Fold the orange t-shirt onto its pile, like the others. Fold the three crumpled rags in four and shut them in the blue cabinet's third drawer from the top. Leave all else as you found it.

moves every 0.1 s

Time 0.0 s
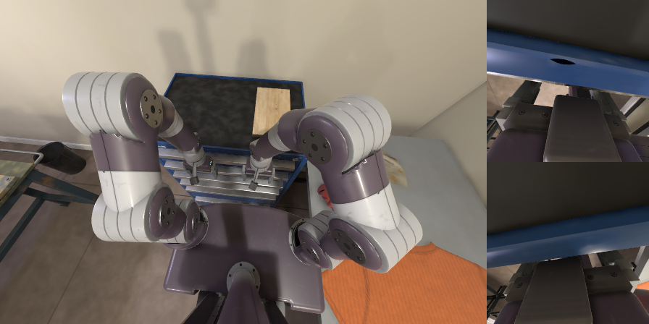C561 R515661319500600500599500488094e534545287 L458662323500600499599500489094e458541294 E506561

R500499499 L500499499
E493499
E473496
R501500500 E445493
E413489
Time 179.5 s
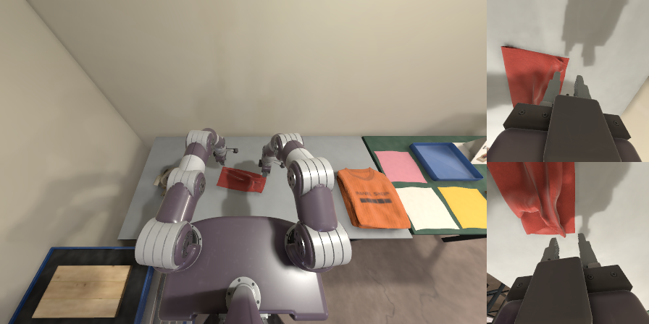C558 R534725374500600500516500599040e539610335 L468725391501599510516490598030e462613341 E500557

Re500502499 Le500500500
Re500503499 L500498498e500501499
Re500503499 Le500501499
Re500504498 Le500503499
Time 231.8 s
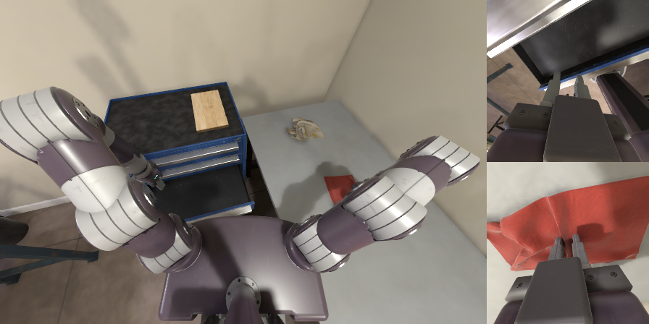C557 R628688314500600500493500600020e599571295 L411662322500600501594500466030e431543293 E500557

R499503499500500500490
hold
R499503499499500501497
hold
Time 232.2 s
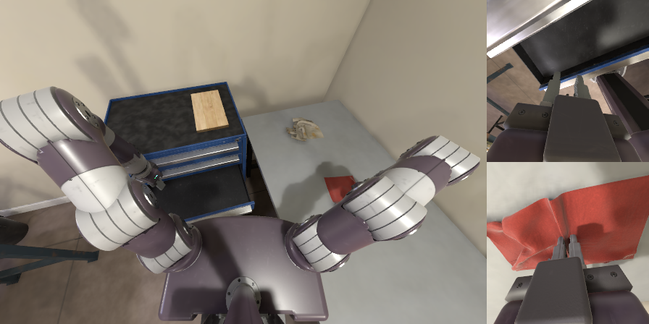C557 R628688314500600500493500600011e599571295 L411662322500600501594500466030e431543293 E500557

R499503499500500500495
R499503499500499500495
hold
hold
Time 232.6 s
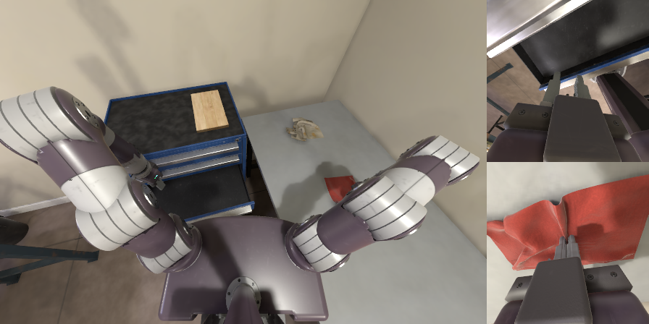C557 R628688314500600500492500600004e598571295 L411662322500600501594500466030e431543293 E500557

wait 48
R499498499
R499492499
R500485499
R500479499
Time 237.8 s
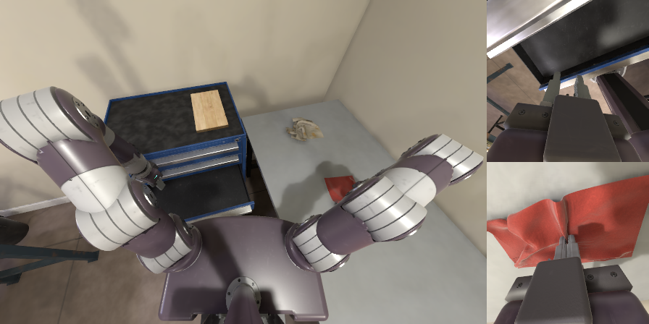C557 R627685314500600500492500600004e597569294 L410662321500600500594501466030e431543293 E500557

R499477499
R499477499
R500482499
R500487500
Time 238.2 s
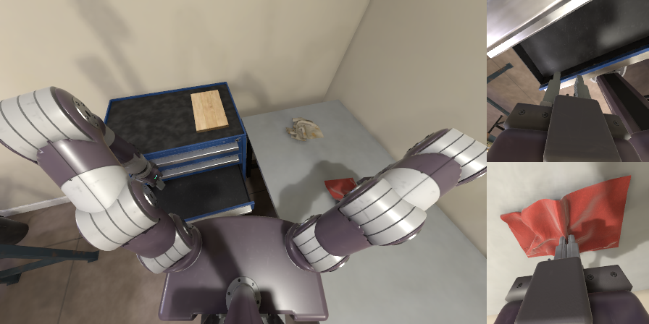C557 R628676314500600500492500600004e594563292 L411662321500600500594501466030e431543293 E500557

R500492500
hold
hold
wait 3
R499500500
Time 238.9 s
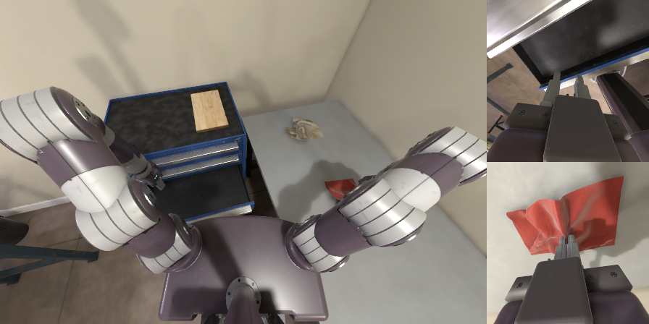C557 R628675314500600500492500600004e593562292 L410662321500600500594501466030e431543293 E500557

hold
hold
hold
R500493499
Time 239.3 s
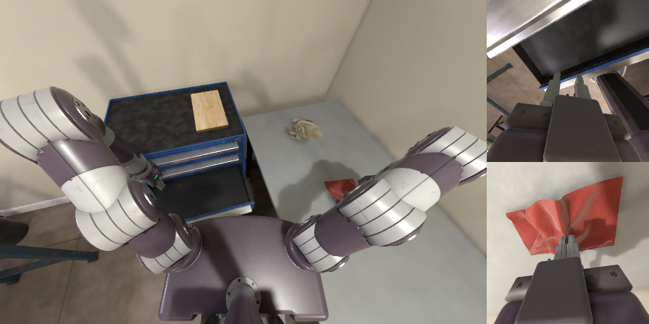C557 R627675314500600500492500600004e593562292 L410662321500600500594501466030e431543293 E500557

R500485499
R499477499
R499472499
R499470500
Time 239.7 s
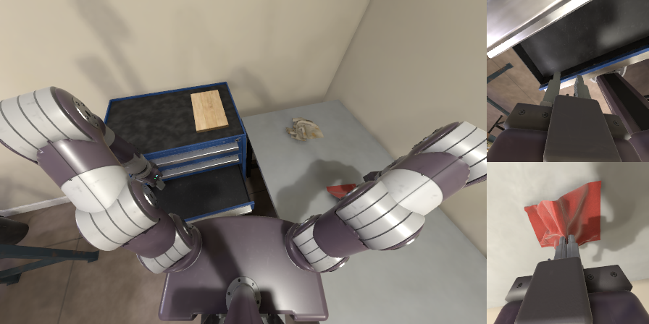C557 R627665314500600500492500600004e589556290 L410662321500600500594501466030e431543293 E500557

R498471500500501500500
R496472500500503500500
R493473501500504501500
R486474502500506501500
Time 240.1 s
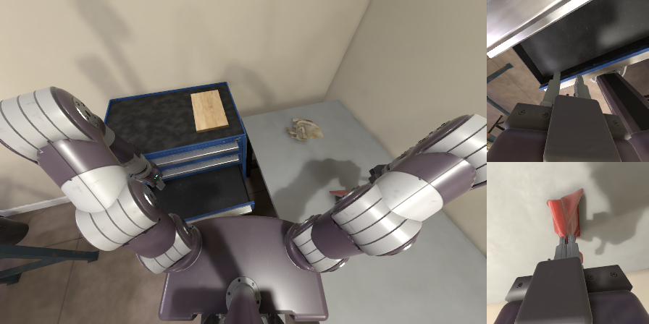C557 R625653314500600500496500600004e583550286 L410662321500600500594501466030e431543293 E500557

R479475504500507500500
R473479505500507500500
R472483505500508501500
R472489506500509501500
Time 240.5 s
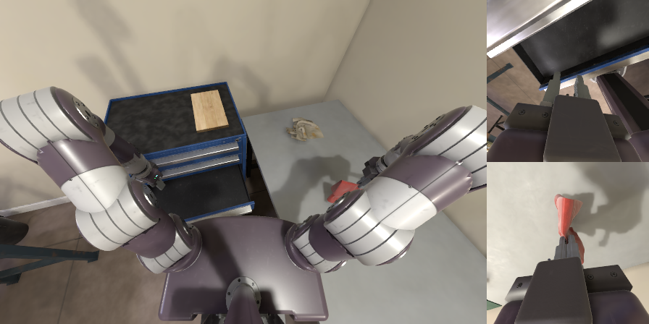C557 R614645317500600500508500600004e574544284 L411662321500600500594501466030e431543293 E500557

R474494506500509501500
R474496506500509500500
R473497506500510500500
R472497507500510501500
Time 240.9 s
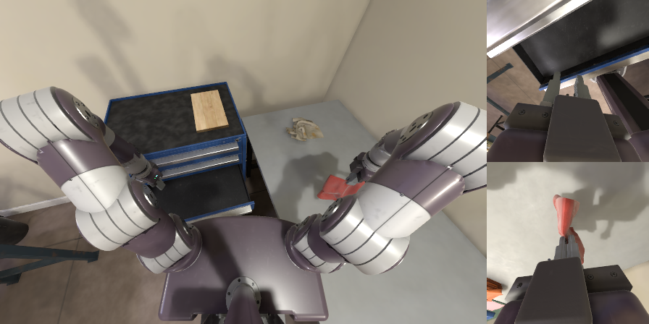C557 R603644320501600500522500598004e567541282 L411662321500600500594501466030e431543293 E500557

R472497507500510501500
R472497507500510501500
R471498508500510501500
R471498509500509500500
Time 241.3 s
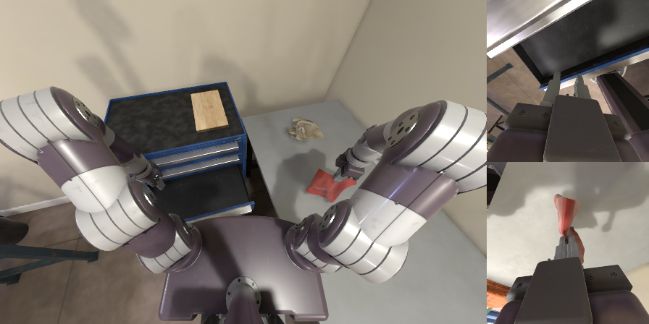C557 R591643323500600500536500593004e561540281 L411662321500600500594501466030e431543293 E500557

R470499509500510500500e490493502 Le500500499
R469499509501510501500e492492504 Le500500498
R469499509501510501500
R469499510500509501500
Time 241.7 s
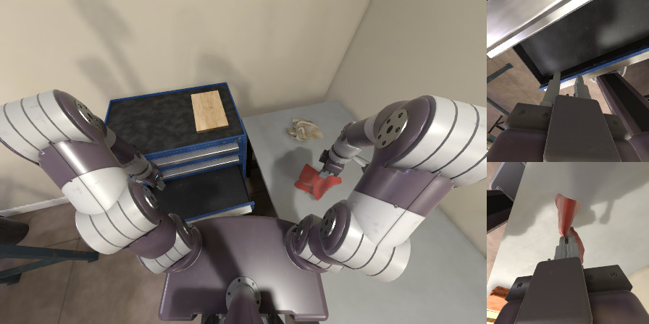C557 R578643327501600500549500587004e557538282 L411663321500600500594501466030e431544293 E500557

R470499509500509501500
R475499508500507501500
R483500506500505501500
R491500503
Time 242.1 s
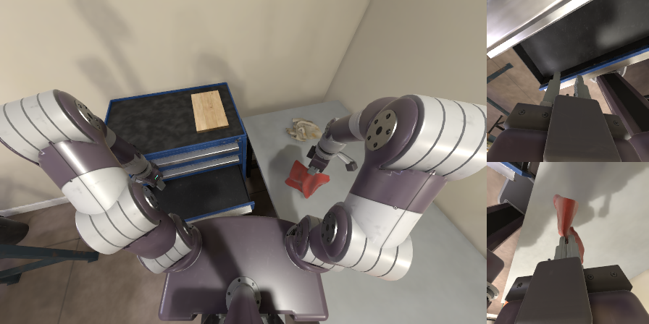C557 R569643330500600500557500582004e554538283 L411663321500600500594501466030e431544293 E500557

hold
hold
hold
hold
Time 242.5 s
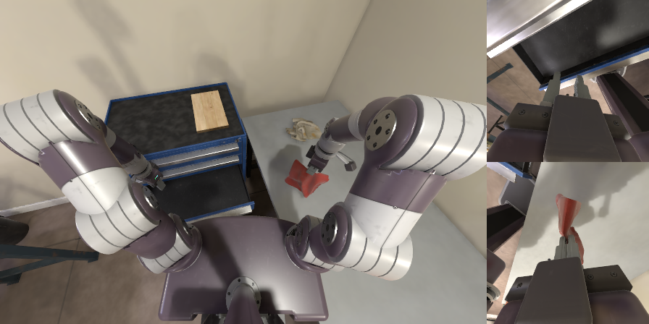C557 R568643330500600500557500582004e554538283 L411663321500600500594500466030e431544293 E500557

hold
hold
hold
hold
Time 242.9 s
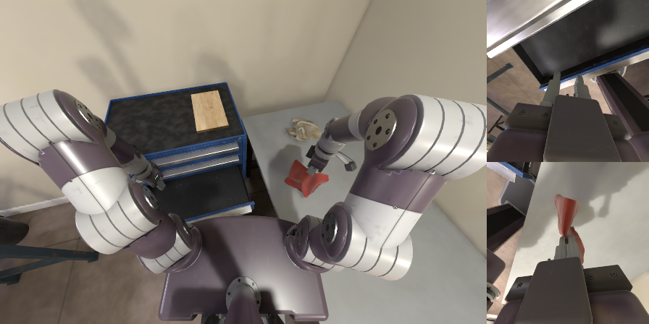C557 R568643330500600500557500582004e554538283 L411663321500600500594500466030e431544293 E500557

hold
hold
hold
hold
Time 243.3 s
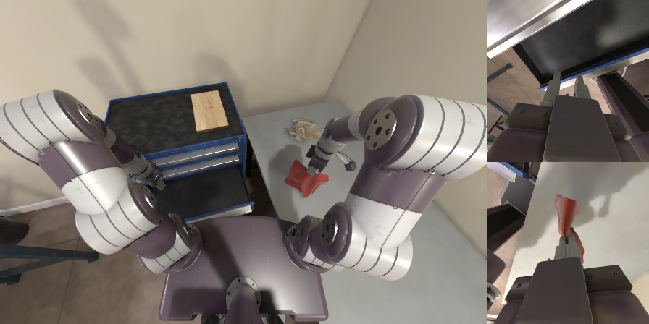C557 R568643330500600500557500582004e554538283 L411663321500600500594500466030e431544293 E500557

hold
hold
hold
hold
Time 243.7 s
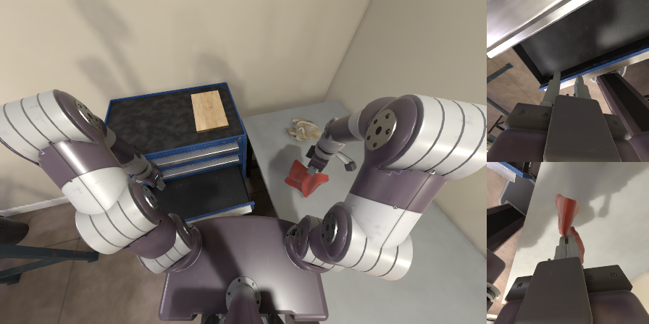C557 R568643330500600500557500582004e554538283 L411663321500600500594500466030e431544293 E500557

hold
hold
hold
hold
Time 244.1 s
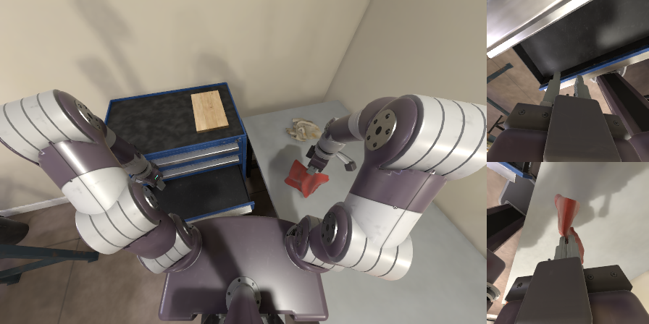C557 R568643330500600500557500582004e554538283 L411663321500600500594500466030e431544293 E500557

hold
hold
hold
R492499501500502500500
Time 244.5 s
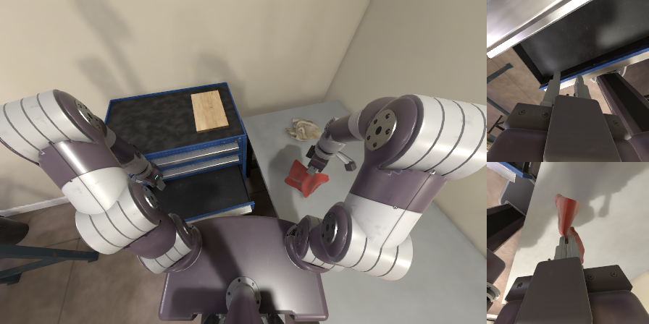C557 R568643331500600500557500582004e554538283 L411663321500600500594500466030e431544293 E500557

R483499504500505500500
R474500506501507500500
R467500507501509500500
R463500507500510500500
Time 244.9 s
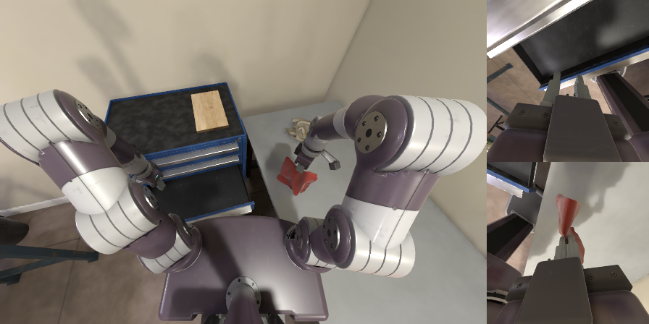C557 R556643333500600500566500575004e551538283 L411663321500600500594501466030e431544293 E500557

R461501508500511500500
R461502508500511501500
R462502507500510501500
R463502507500510501500
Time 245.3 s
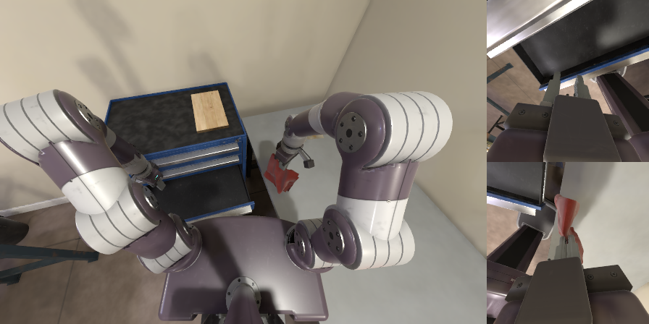C557 R540644337501600500576499564004e546539287 L411663321500600500594501466030e431544293 E500557

R464503506501511501500
R465504505501511501500
R465504505500511501500
R466504505500510501500
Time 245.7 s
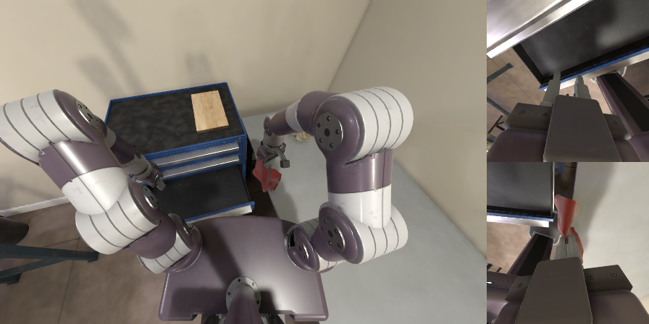C557 R526646339501600500585499553004e540541291 L411663321500600500594501466030e431544293 E500557

R467505504501510501500
R466508503501509501500
R465512503500508501500
R464518504500507501500
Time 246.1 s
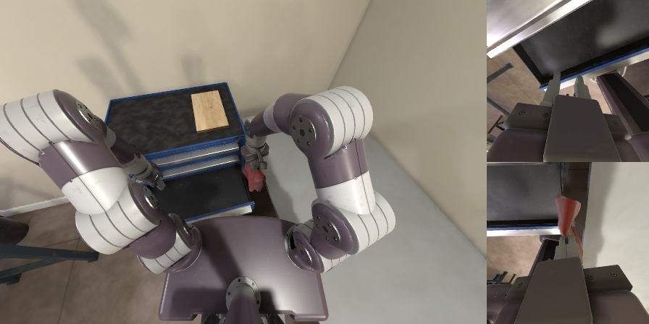C557 R510650341501600500592499540004e533544296 L411663321500600500594501466030e432544293 E500557

R464523503500507501500
R467527502500507501500
R472529501501507501500
R480530500501506501500
